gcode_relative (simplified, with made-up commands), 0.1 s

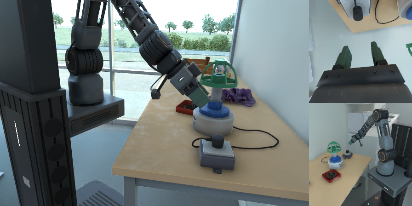R 74 -506 197, 34 -64 -69, 88 47 -1, 52. Base. Camera -480 -734 382, 77 55 -33, 59 -81 4

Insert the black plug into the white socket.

M2
